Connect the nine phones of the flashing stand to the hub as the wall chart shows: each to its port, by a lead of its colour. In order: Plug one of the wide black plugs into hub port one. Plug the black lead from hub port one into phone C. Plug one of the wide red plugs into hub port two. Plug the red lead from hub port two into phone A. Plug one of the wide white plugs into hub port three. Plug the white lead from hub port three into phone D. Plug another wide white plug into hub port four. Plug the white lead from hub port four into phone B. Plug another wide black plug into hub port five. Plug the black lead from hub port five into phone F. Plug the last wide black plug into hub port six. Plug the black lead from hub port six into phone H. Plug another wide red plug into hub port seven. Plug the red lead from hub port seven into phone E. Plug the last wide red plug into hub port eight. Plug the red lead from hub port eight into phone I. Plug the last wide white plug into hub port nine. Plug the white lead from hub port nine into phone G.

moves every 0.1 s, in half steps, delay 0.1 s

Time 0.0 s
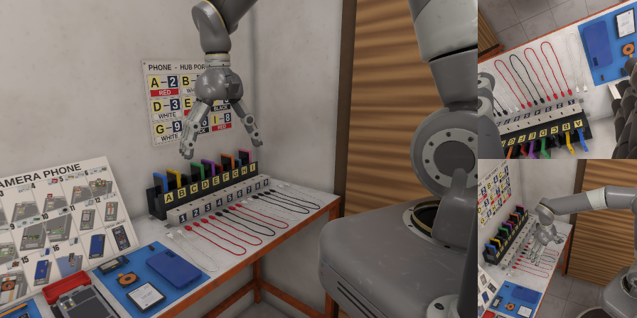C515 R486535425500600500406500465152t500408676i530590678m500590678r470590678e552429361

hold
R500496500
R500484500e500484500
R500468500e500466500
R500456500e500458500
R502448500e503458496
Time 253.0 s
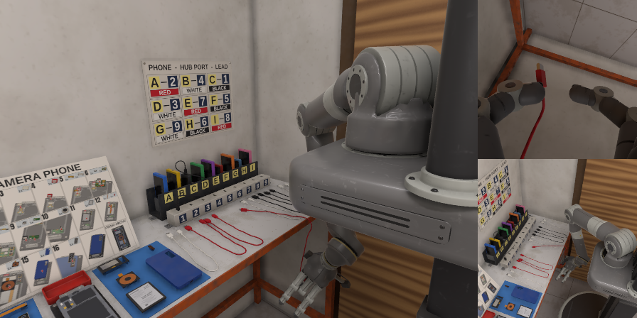C515 R550678476470582549442525423027t500474658i530625657m500524660r470625657e555529468

R509500501488492469500
R508500502487492471500
R510498503487490471500
R506498506488492477500
R504500509491496483500
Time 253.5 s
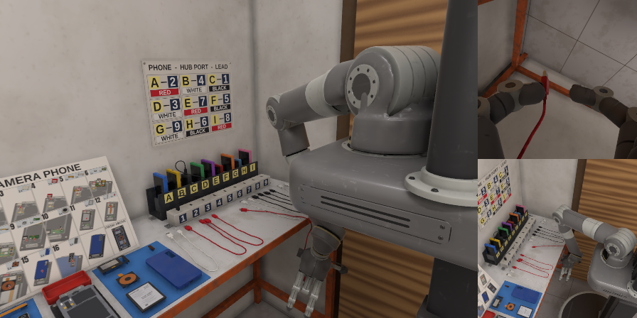C515 R553679476489592537457529414027t500474658i530625657m500524660r470625657e532522465

R500500512496498491500
R499500509499498495500
R500500504
hold
hold
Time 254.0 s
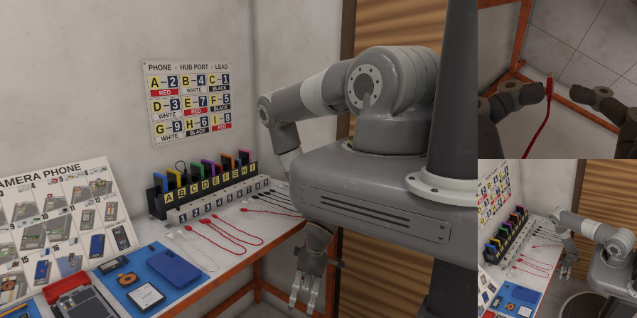C515 R553679478494594534461529413027t500474658i530625657m500524660r470625657e525521463

hold
hold
hold
Rt500504500m500495500
hold
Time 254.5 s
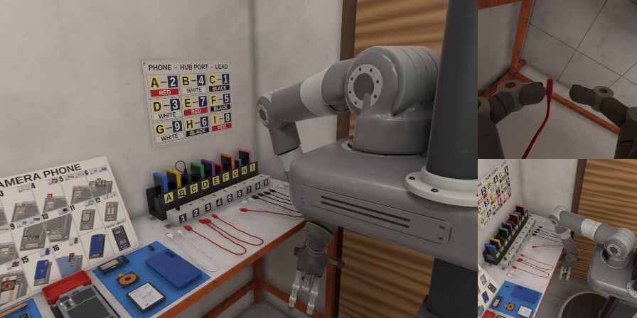C515 R553679478494594534461529413027t500474658i530625657m500524660r470625657e525521463

Rt500504500m500495500
Rt500504500m500495500
Rm500495500
Rt500503500m500495500
Rt500504500m500495500
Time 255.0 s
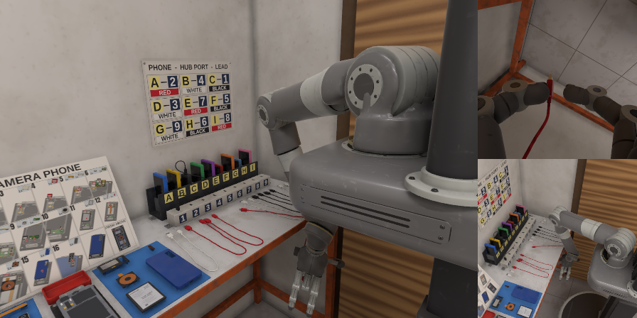C515 R553679478494594534461529413014t500479658i530625657m500516660r470625657e525521463

Rt500504500m500495500
Rt500504500m500495500
Rt500504500m500495500
Rt500505500m500495500
hold
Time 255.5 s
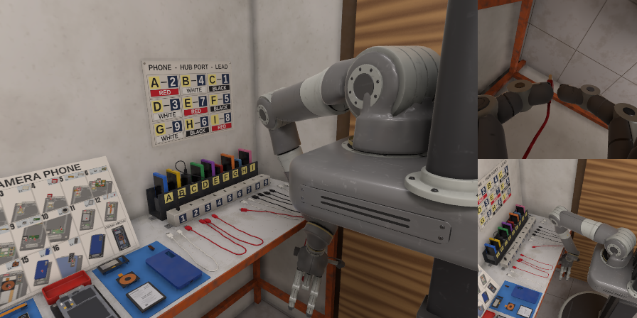C515 R553679478494594534461529413002t500484659i530625657m500509660r470625657e525521463

Rt500505499
Rt500505499
Rt500501499m500498499
Rt500501498i500496503m500496498r500496504
Rt500501498i500494505r500494505
Ri500502498r500502498
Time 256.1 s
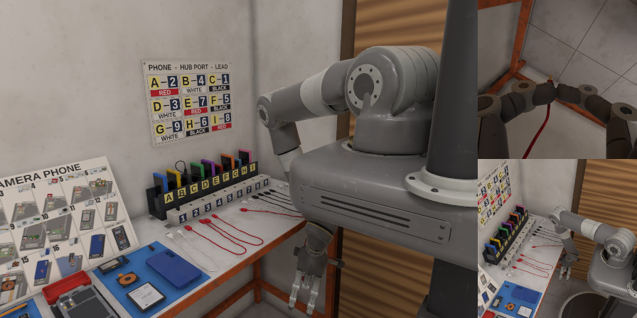C515 R553679478494594534461529413000t500487658i530623658m500507660r470624658e525521463

hold
hold
hold
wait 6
Rt500496500i500499501m500508500r500499502
Rt500488500m500516500
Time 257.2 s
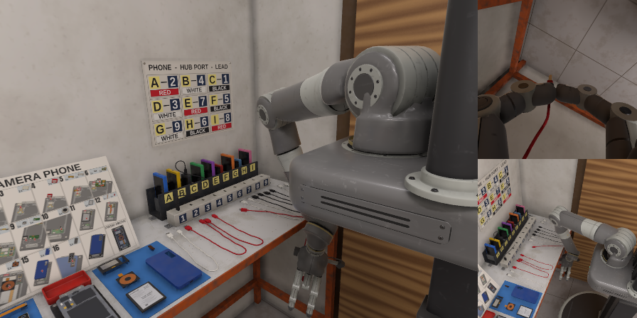C515 R553679478494594534461529413000t500487658i530626656m500507660r470626655e525521463

Rt500487500m500517500
Rt500490501
Rt500494500
hold
Rt500499500
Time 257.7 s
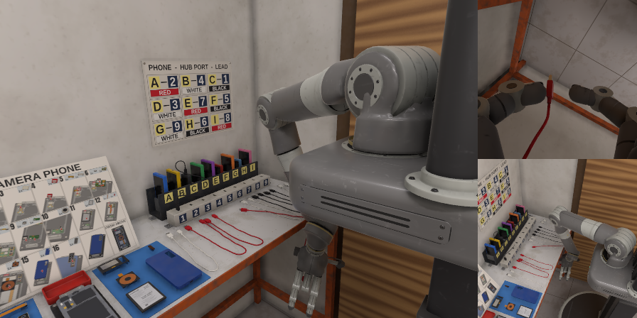C515 R553679478494594534461529413026t500474658i530625657m500524660r470624658e525521463

hold
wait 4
R500492496
R502484489e506482506
R502482489e504482505
R503484490
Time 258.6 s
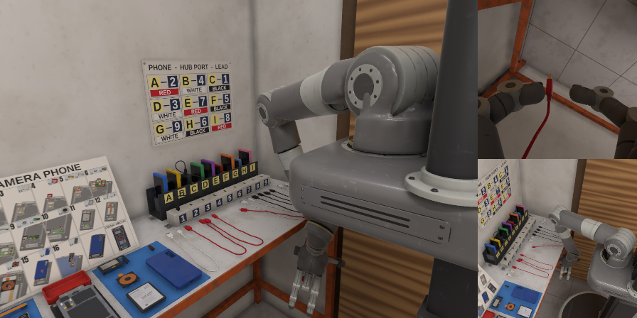C515 R553677477494594534461529413027t500474658i530625657m500524660r470624658e526519464

hold
R501498498
hold
hold
R502500497501504505500
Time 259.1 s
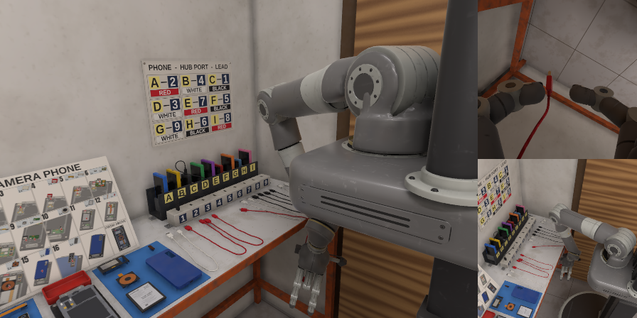C515 R553675475494594534461529413027t500474658i530625657m500524660r470624658e526517464

R505502496502506513500
R508504495501510522500
R510504495502512527500
R510502495503514530500
R509500496504514533500
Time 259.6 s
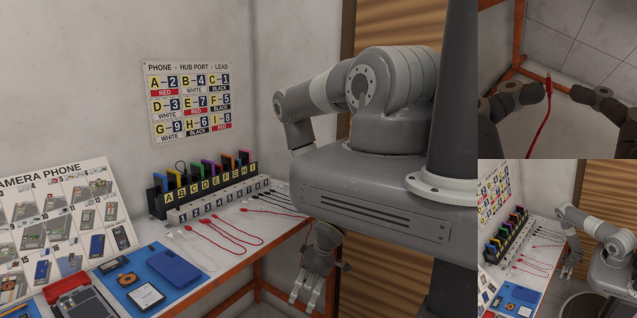C515 R555676474484592536450524417027t500474658i530625657m500524660r470624658e540519468

R505496503503514534500
R502494508504514533500
R500490512504514533500
R499490513502512532500
R500492512502508524500
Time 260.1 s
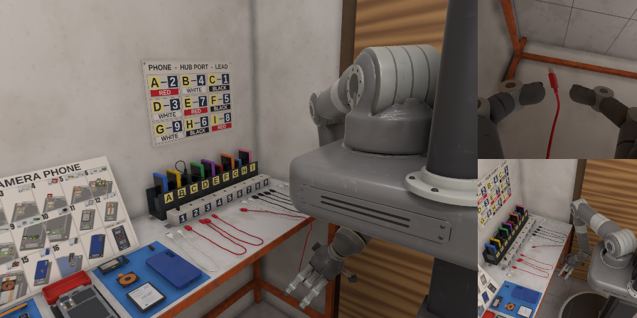C515 R555674476463583543433509426027t500474658i530625657m500524660r470624658e566522469

R499496506501506517500
R498498503
hold
hold
R501500503
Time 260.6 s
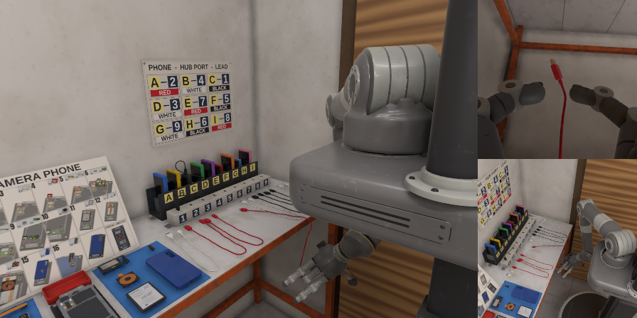C515 R555673478455577546429500429027t500474658i530625657m500524660r470624658e576524468

R500502504
R498504503
hold
hold
hold
R499500502500496496500
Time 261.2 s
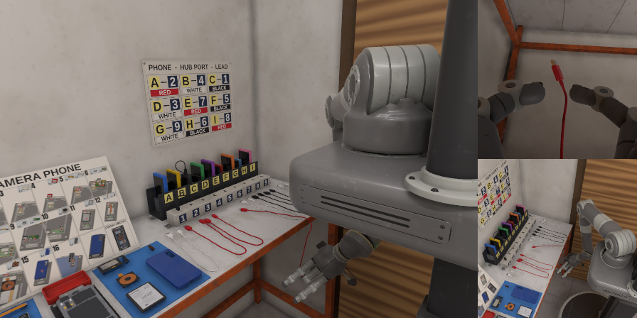C515 R555673478455577546429500429027t500474658i530625657m500524660r470624658e575524468

R498498499500492488500
R498496499500488481500
R497496498498482476500
R494498499499480471500
R493498500499480471500
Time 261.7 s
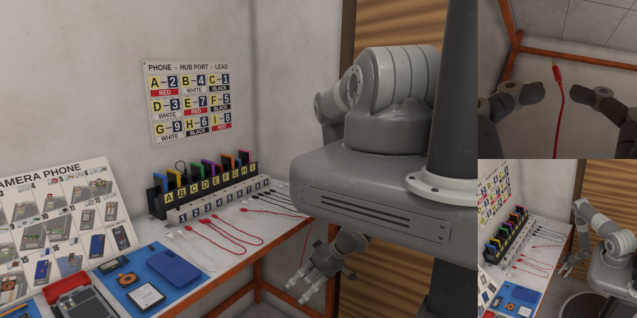C515 R554673478461582541437509422027t500474658i530625657m500524660r470624658e565521470

R490502501499480471500
R487504506499480471500e409486492
R484506507499480471500e408490487
R485506505499480471500
R488504504499484478500
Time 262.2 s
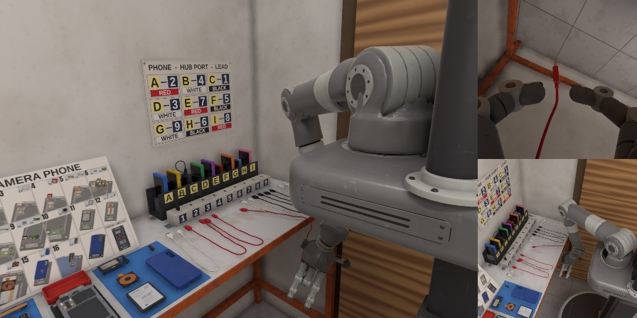C515 R552674479477591534459523412027t500474658i530625657m500524660r470624658e541517468

R491502504499490486500
R496502502498496492500
hold
hold
hold
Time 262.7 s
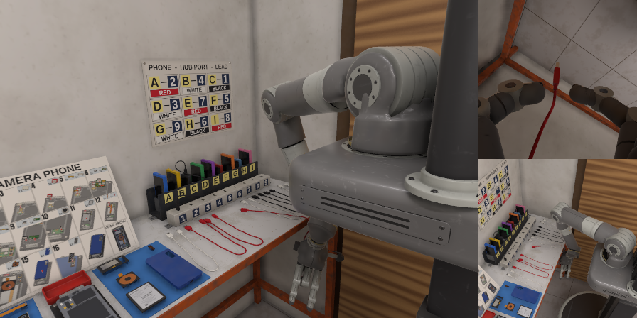C515 R550675480485594531470526408027t500474658i530625657m500524660r470624658e529516465

hold
hold
hold
hold
hold
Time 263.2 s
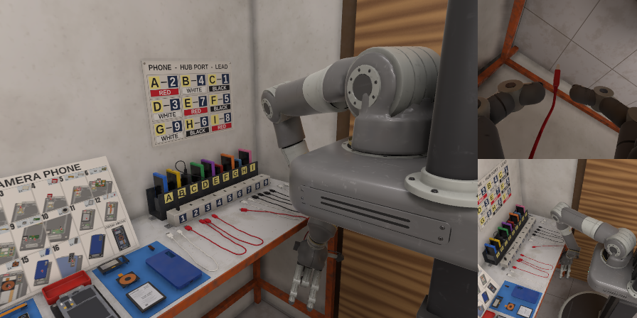C515 R550675480486594531470526408027t500474658i530625657m500524660r470624658e529516465

hold
hold
R498506499500506500500
R495512497500512500500
R493516500502514501500
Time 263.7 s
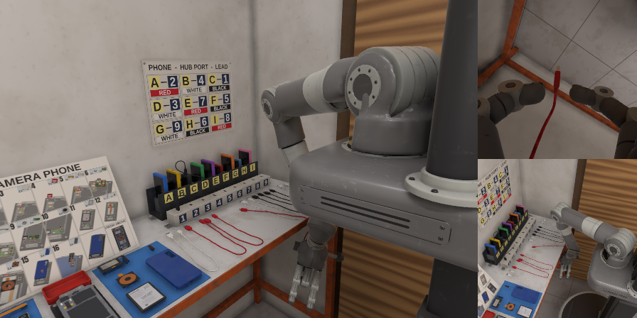C515 R550675479486594532468526409027t500474658i530625657m500524660r470624658e529517465

R492516505501514503500
R494510506
R498504508500504500500
hold
R499500502
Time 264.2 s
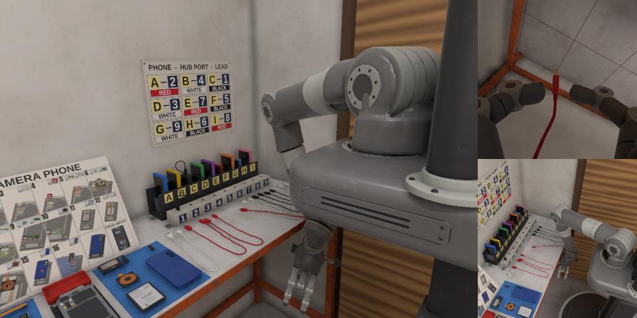C515 R549678481488594533459526412027t500474658i530625657m500524660r470624658e529519465

hold
hold
hold
R497496501
R493494500
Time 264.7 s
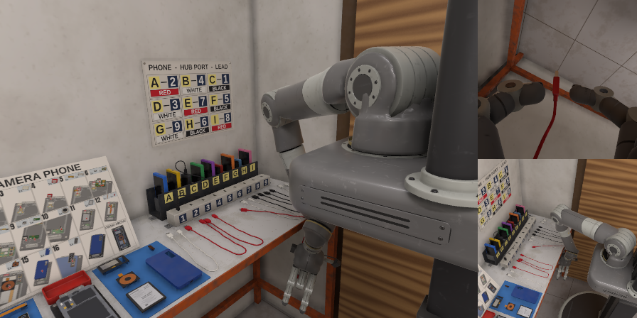C515 R548679481488594533459526413027t500474658i530625657m500524660r470624658e528519464

hold
R498498499
hold
hold
hold
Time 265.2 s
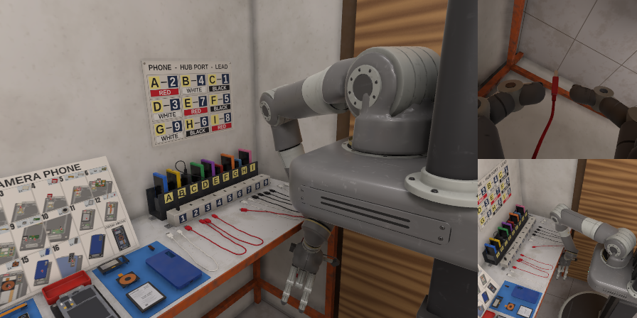C515 R548678481488594533459526413027t500474658i530625657m500524660r470624658e528518464

hold
hold
hold
hold
hold
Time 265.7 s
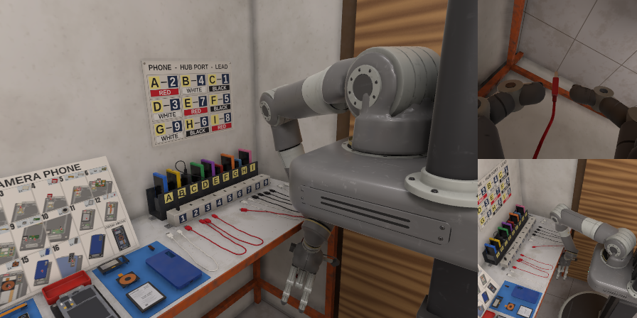C515 R548678481488594533459526413027t500474658i530625657m500524660r470624658e528518464

Rt500506500m500495500
hold
Rm500495500
Rt500503500m500495500
Rt500503500m500495500
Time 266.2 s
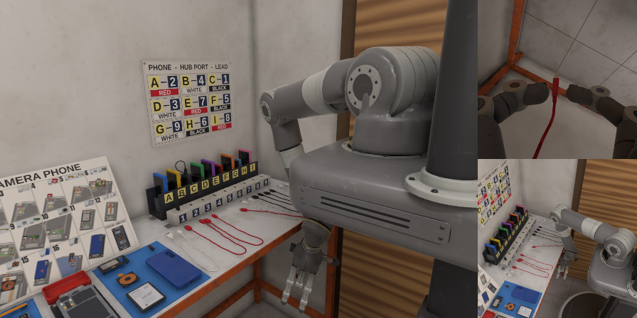C515 R548678481488594533459526413018t500479658i530625657m500520660r470624658e528518464

Rm500495500
Rt500504500m500495500
Rt500504500m500495500
Rt500504500m500495500
Rt500504500m500495500
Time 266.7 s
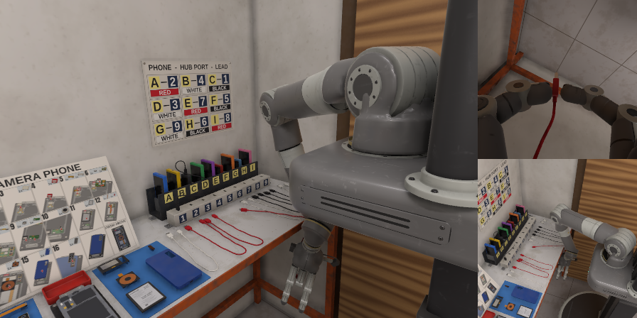C515 R548678481488594533459526413007t500482658i530625657m500513660r470624658e528518464

Rt500505499m500495500
Rt500505499
Rt500500499m500499499
Rt500505496i500496503m500490493r500499501
Rt500509493i500493506m500482488r500496504
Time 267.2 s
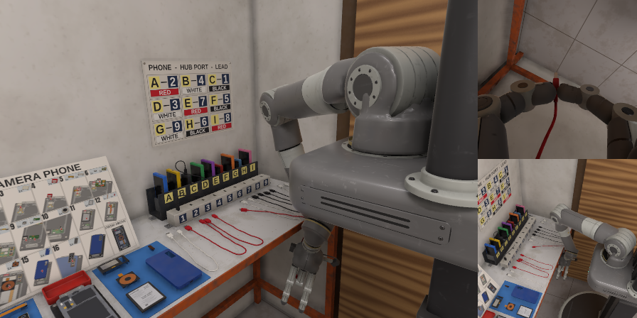C515 R548678481488594533459526413000t500486659i530625657m500510661r470624658e528518464

Rt500514491i500493506m500478484r500492507
Ri500492506r500491507
Rt500515490i500492506m500477485r500492506
Ri500508494r500506494
Ri500510492m500481489
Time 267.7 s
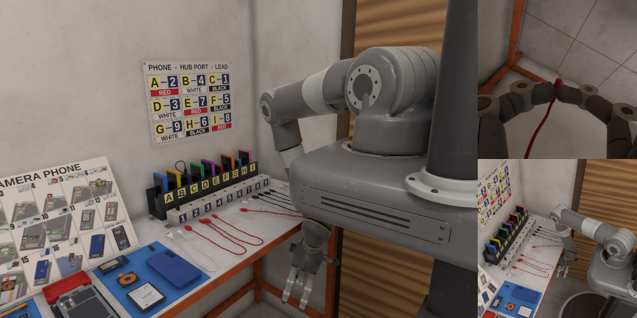C515 R548678481488594533459526413000t500485660i530615665m500506658r470614666e528518464

Ri500511491m500483489r500511491
hold
Ri500505496r500504497
hold
hold
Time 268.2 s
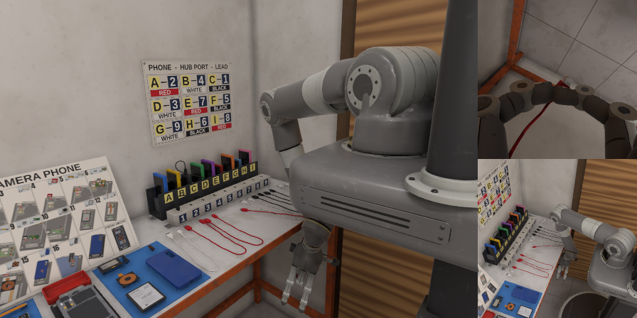C515 R548678481488594533459526413000t500485660i530626656m500503656r470626656e528518464

hold
Rr500501499
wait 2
Rt500495499i500499501m500514504r500498502
Rt500487500m500522505
hold
Rt500490500
Rt500496499
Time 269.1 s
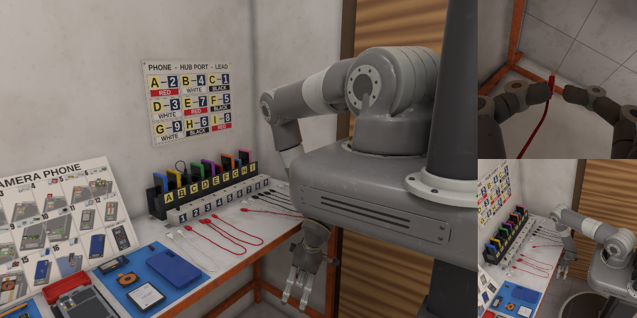C515 R548678481488594533459526413019t500477659i530625656m500520660r470625657e528518464

hold
Rt500500499m500500499
Rm500499500
hold
hold
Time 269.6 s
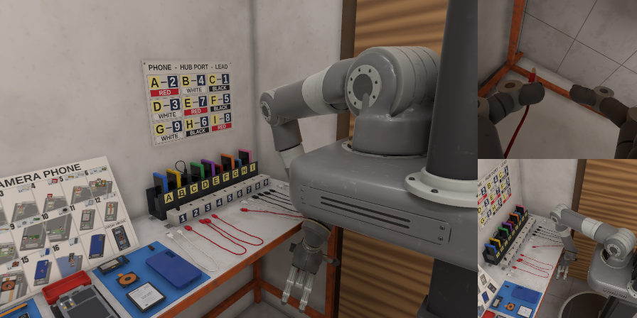C515 R548678481488594533459526413028t500473658i530625656m500524660r470625657e528518464

hold
hold
hold
R502492497
R503486490
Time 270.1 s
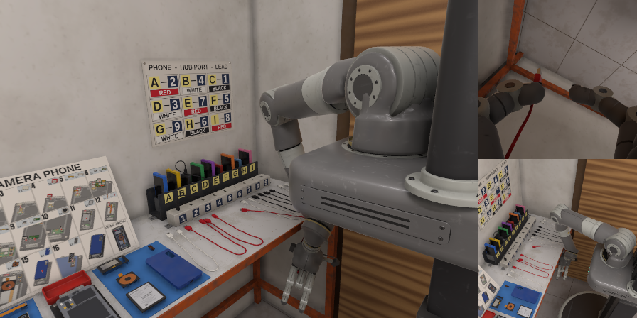C515 R548678481488594533459526413027t500473658i530625656m500524660r470625657e528518464

R504484489
R504484489
R501490494
hold
R500500500
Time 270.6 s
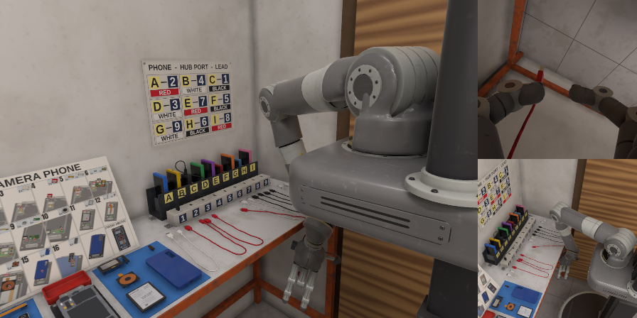C515 R548674478488594533459526413027t500473658i530625656m500524660r470625657e527515465

hold
hold
hold
hold
hold
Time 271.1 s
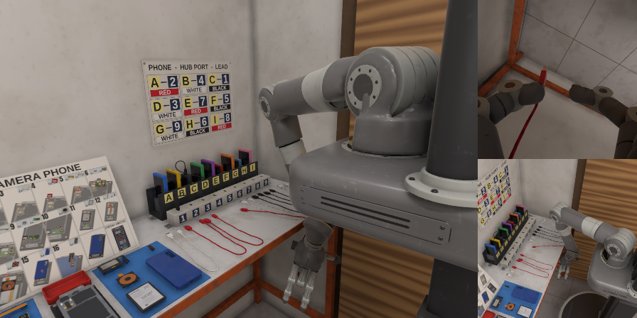C515 R548674478488594533459526413027t500473658i530625656m500524660r470625657e527515465

hold
R504500500500496504500
R509500501497490510500
R516500500494486517500e583498524
R519500500495482525500
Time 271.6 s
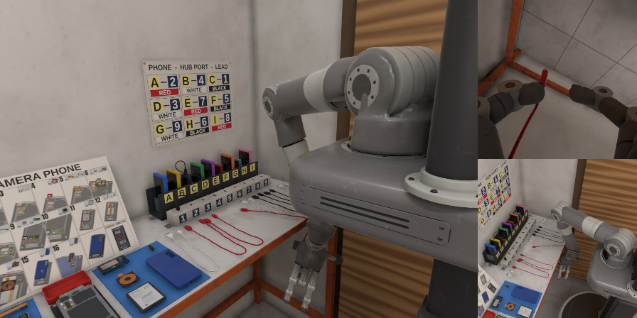C515 R549674478484594532461524411027t500473658i530625656m500524660r470625657e531515466

R521500501492478528500
R517500506492478528500
R513498513492478528500
R509498520491478530500
R508496526492478528500
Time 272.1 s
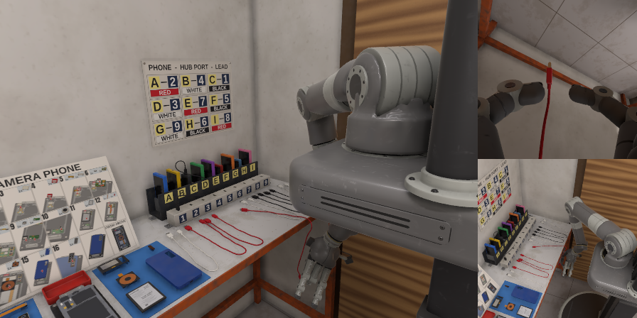C515 R553674480457588520475510404027t500473658i530625657m500524660r470625657e557518470

R504496528493480526500
R502498520494484522500
R502498513496488514500
R503500507499494506500
R501500503
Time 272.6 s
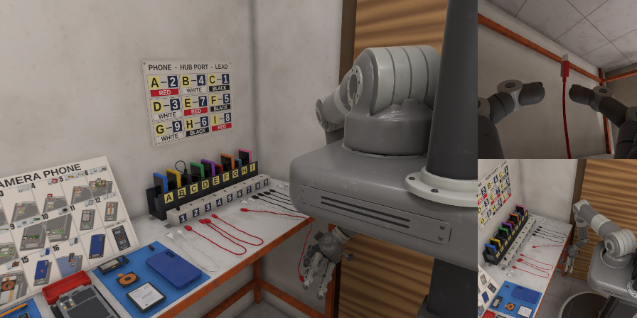C515 R554673485437577506491500400027t500473658i530625657m500524660r470625657e569525468

hold
hold
hold
hold
hold
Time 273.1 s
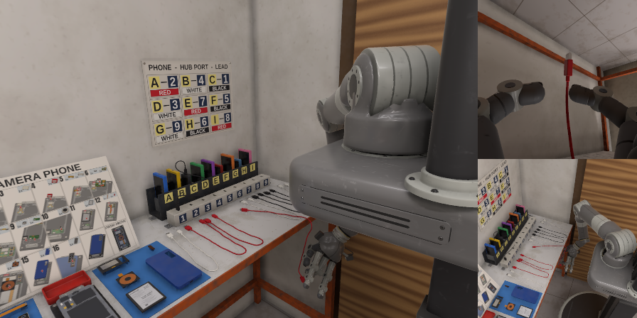C515 R554673486436577506491500400027t500473658i530625657m500524660r470625657e570526468

R501500498500506500500
R503500495500512500500
R506500490500520500500
R505500487500528500500
R507498485500530500500
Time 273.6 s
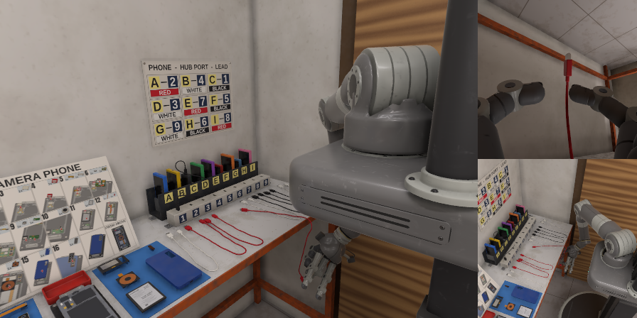C515 R554673485437577512482500402027t500473658i530625657m500524660r470625657e572525468

R507500485500530500500
R500502484500530500500
R493504484500532500500
R485506486500532500500
R480508486500532500500
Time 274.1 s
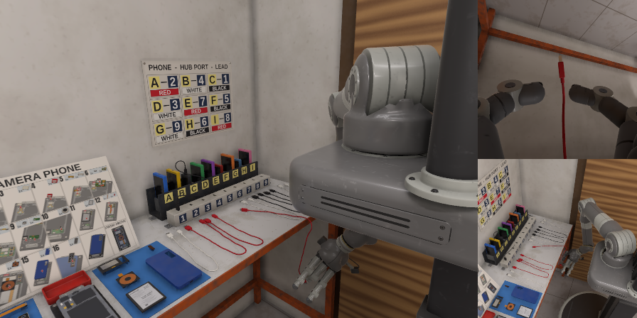C515 R555673481443577530454500411027t500473658i530625657m500524660r470625657e578523468

R479510485500530500500
R479510485500528500500
R486506489502522501500
R490502494502514501500e512506496
R495502497500508500500e509504496
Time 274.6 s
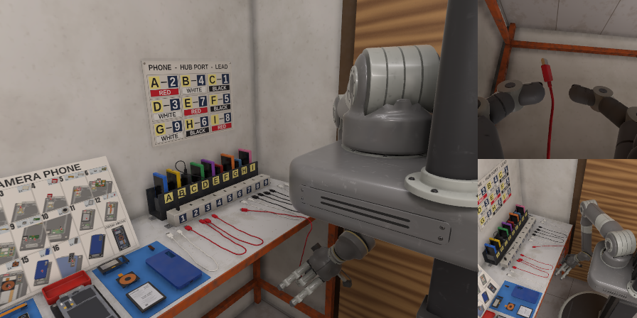C515 R550676478453577544431500427027t500473658i530625657m500524660r470625657e581526466

hold
hold
hold
R500500500499496495500
R501502503498492487500
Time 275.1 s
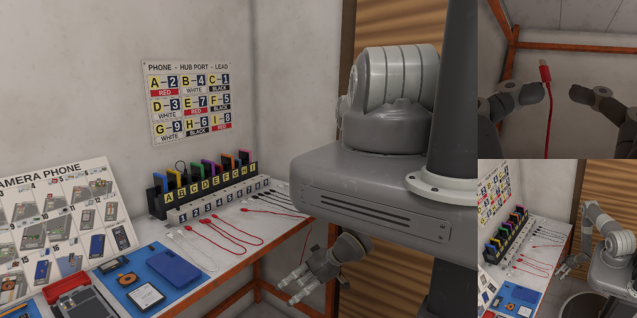C515 R549676477455577545429500429027t500473658i530625657m500524660r470625657e582526466

R499506506498486480500
R500508507497482475500
R499508509493482473500
R499510509491480472500
R499508509493478473500
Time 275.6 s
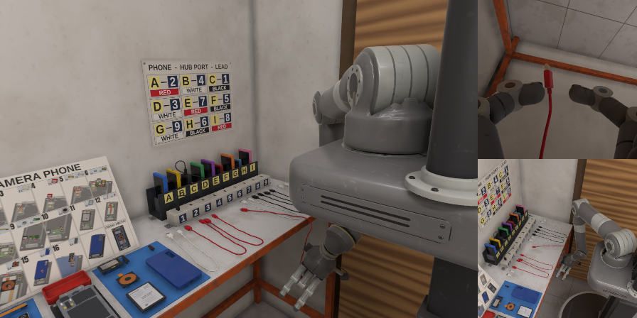C515 R550678479466587536442511419027t500473658i530625657m500524660r470625657e566522469

R501508510493480473500
R498506511493484477500
R494504510494488483500
R494502510497494489500
R495500509
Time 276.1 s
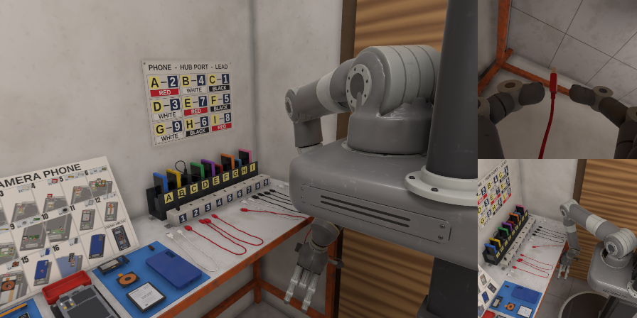C515 R549680481479594527459516410027t500473658i530625657m500524660r470625657e546518469

hold
hold
hold
hold
hold
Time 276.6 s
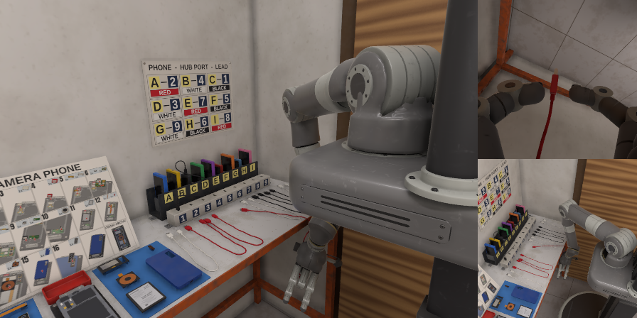C515 R549680482480594526459517410027t500473658i530625657m500524660r470625657e544518469

hold
hold
hold
hold
R498498503
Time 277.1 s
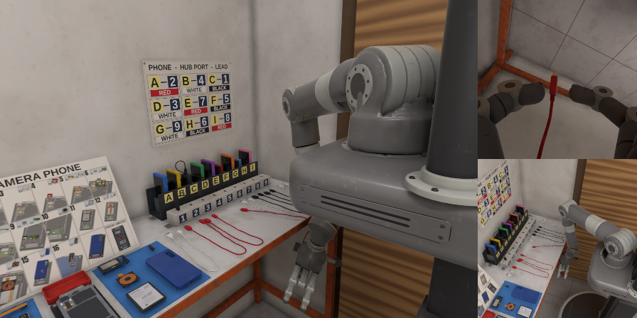C515 R549680482480594526459517410027t500473658i530625657m500524660r470625657e544518469

R494496506
hold
hold
hold
hold
